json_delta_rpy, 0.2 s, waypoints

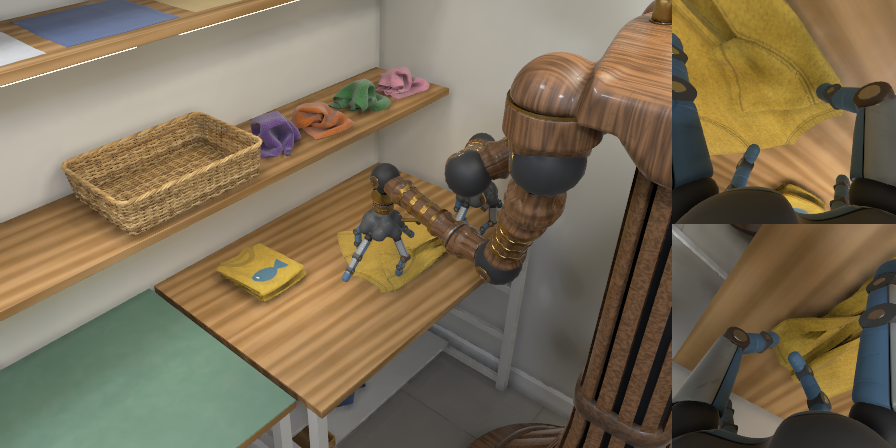R 551 -314 53, 0 0 -100, 100 2 0, 26, tips 0 -23 179, 140 0 163, 0 23 179, -146 0 157. L 663 1 45, 5 0 -100, -100 -1 -5, 125, tips 0 72 179, 146 0 158, 0 -72 179, -146 0 157. Base. Camera -354 1167 1196, 60 -58 -55, -71 -70 -3

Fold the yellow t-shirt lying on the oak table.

{"right": {"position": {"x": -1.6, "y": -0.8, "z": -1.2}, "rotation": {"roll": 0.0, "pitch": 0.7, "yaw": 0.4}, "thumb": {"thumb_x": 0.0, "thumb_y": 0.1, "thumb_z": -0.2}, "index": {"index_x": 5.5, "index_y": 0.0, "index_z": -5.8}, "middle": {"middle_x": 0.0, "middle_y": 0.4, "middle_z": 0.2}, "ring": {"ring_x": 0.2, "ring_y": 0.0, "ring_z": 0.6}}, "left": {"position": {"x": -0.8, "y": 0.0, "z": 0.2}, "thumb": {"thumb_x": 0.0, "thumb_y": 0.5, "thumb_z": 0.0}, "index": {"index_x": 0.3, "index_y": 0.0, "index_z": 0.4}, "middle": {"middle_x": 0.0, "middle_y": 0.2, "middle_z": 0.1}, "ring": {"ring_x": -0.1, "ring_y": 0.0, "ring_z": -0.1}}, "base": {"forward": 0.3, "left": -0.2, "turn_left": 0.0}}
